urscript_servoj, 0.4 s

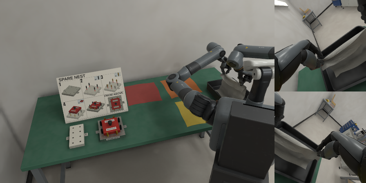R joints 130 34 -100 87 -79 99 -58, 482 31 1009, 2 -2 -100, 60 -80 3, 0, tips 14 40 124, 24 52 125, 6 45 63, -14 43 56. L joints 62 59 -36 99 88 -75 -4, 634 147 982, 1 -2 -100, -61 79 -3, 0, tips 17 -38 123, 24 -53 124, 6 -45 64, -14 -43 57. Torso joints 522. Base. Camera -804 128 1778, 73 37 -58, 41 -91 -6
servoj([2.2647, 0.5852, -1.7490, 1.5261, -1.3744, 1.7221, -1.0036]) # right
rq_move(255) # right
set_thumb([0.014, 0.040, 0.124]) # right
set_index([0.024, 0.052, 0.125]) # right
set_middle([0.006, 0.045, 0.063]) # right
set_ring([-0.014, 0.043, 0.056]) # right
servoj([1.0790, 1.0267, -0.6300, 1.7231, 1.5307, -1.3019, -0.0708]) # left
rq_move(255) # left
set_thumb([0.017, -0.038, 0.123]) # left
set_index([0.024, -0.053, 0.124]) # left
set_middle([0.006, -0.045, 0.064]) # left
set_ring([-0.014, -0.043, 0.057]) # left
set_torso([0.522])
set_base([0.000, 0.000, 0.0000])

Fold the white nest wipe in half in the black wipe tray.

servoj([2.2410, 0.5953, -1.7795, 1.5483, -1.4177, 1.6966, -0.9979]) # right
set_thumb([0.018, 0.053, 0.120]) # right
set_index([0.023, 0.041, 0.120]) # right
set_middle([0.006, 0.044, 0.064]) # right
set_ring([-0.013, 0.043, 0.056]) # right
servoj([1.0745, 0.9738, -0.6581, 1.6891, 1.4874, -1.2512, -0.0735]) # left
set_thumb([0.018, -0.046, 0.120]) # left
set_index([0.023, -0.046, 0.121]) # left
set_ring([-0.013, -0.043, 0.057]) # left
set_base([0.000, 0.000, 0.0003])
